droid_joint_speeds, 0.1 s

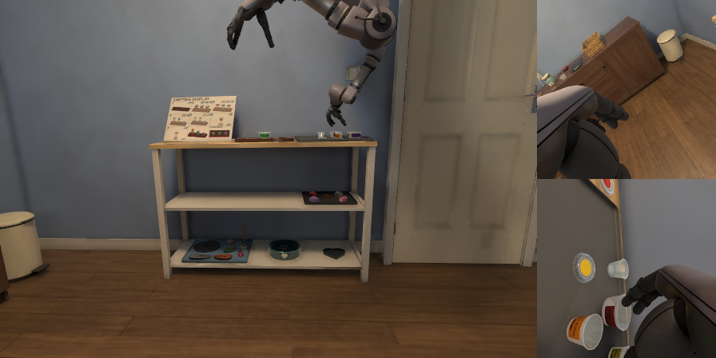R joints -56 6 89 -54 -63 89, -79 -443 890, -54 -33 -78, 52 -85 0, 79, tips 15 0 125, 25 93 126, 5 94 125, -11 40 66, -27 37 59. L joints -17 8 143 5 -89 7, 346 287 1141, 0 0 -100, -100 0 0, 96, tips 15 12 123, 26 -105 124, 5 -106 125, -16 -106 122, -40 -102 103. Torso joints 769. Base. Camera 279 1209 913, 3 -98 -20, -100 -2 -2

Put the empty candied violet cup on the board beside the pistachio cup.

[-0.02, -0.04, -0.50, -0.14, -0.16, 0.19, 0.17, 0.000, 0.000, 0.000, 0.000, 0.000, 0.000, 0.000, 0.000, 0.000, 0.000, 0.000, 0.000, 0.000, 0.000, 0.000, -0.01, 0.00, 0.00, 0.00, 0.00, 0.00, 0.00, 0.000, 0.000, 0.000, 0.000, 0.000, 0.000, 0.000, 0.000, 0.000, 0.000, 0.000, 0.000, 0.000, 0.000, 0.000, 0.000, 0.000, 0.000, 0.00]
